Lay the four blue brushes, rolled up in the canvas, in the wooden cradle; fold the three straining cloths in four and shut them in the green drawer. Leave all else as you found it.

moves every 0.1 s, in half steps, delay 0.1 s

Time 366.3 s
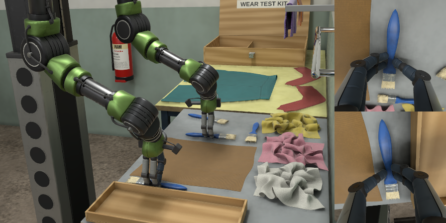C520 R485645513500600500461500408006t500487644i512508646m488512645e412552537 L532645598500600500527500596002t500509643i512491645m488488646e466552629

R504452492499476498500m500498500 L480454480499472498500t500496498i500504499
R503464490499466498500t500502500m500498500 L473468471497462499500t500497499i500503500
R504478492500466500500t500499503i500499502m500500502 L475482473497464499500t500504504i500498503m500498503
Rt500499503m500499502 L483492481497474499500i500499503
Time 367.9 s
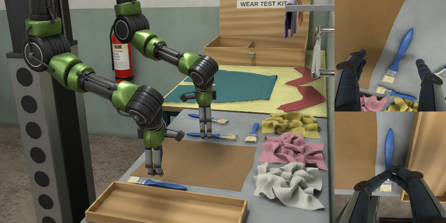C520 R486637511500600500481500402000t500496643i512502645m488503645e413553537 L528638593501600499505501600116t500570648i512437650m488436650e465552629

Rt500507496i500494497m500495498
Rt500506497i500495498m500496499
Rt500493503i500509504m500509504
Rt500466509i500527508m500527508
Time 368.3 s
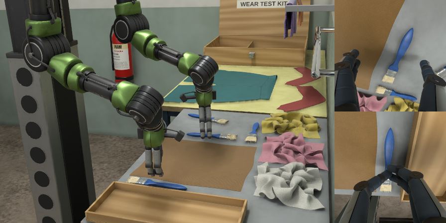C520 R486637511500600500481500402000t500495643i512502646m488503645e413553537 L528638593501600499505501600126t500575645i512427647m488426647e465552629

Rt500444506i500553506m500550506
Rt500446501i500557500m500553501
Rt500465496m500538497
Rt500478494i500522495m500525495
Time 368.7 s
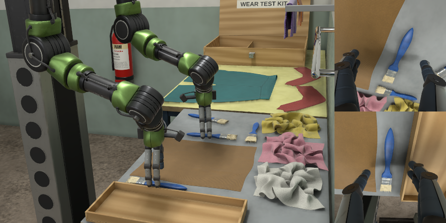C520 R486637511500600500481500402098t500439651i512556653m488554653e413553537 L528638593501600499505501600126t500575645i512427647m488426647e465552629

Ri500513495m500515495
Rt500495497
Rt500505499i500499498m500498498 Lt500494500i500505500m500506500
Rt500512499i500490499m500490499 Lt500487500i500511500m500512500
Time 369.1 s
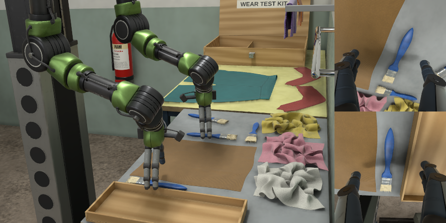C520 R486637511500600500481500402126t500425646i512573647m488573648e413553537 L528638593501600499505501600126t500575645i512427647m488427647e465552629

R498500501500502500500t500511499i500490499m500490499 L501500502500502500500t500488500i500511500m500511500
R497500503500504500500t500510499i500490499m500490499 L501502504500504500500t500489500i500510499m500510499
Rt500512500i500490500m500490500 L504502505500506500500t500488500i500510499m500510499
R497500503500506500500t500512500i500488500m500489500 L504502505500506500500t500488500i500510500m500511500
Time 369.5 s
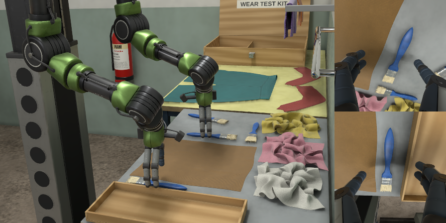C520 R486637512500600500479500402102t500440645i512559647m488559647e413553537 L528638593501600499506501600101t500560646i512441647m488441647e465552629

Rt500512500i500488500m500488500 L505502507500506500500t500489500i500512500m500512500
R496500501500506500500t500512496i500489498m500489498 L505502507500508500500t500489496i500512498m500512497
Rt500512491i500488492m500489493 Lt500489491i500512493m500512492
R497500503500506500500t500514485i500488487m500488487 L502502506500508500500t500487485i500512487m500513486
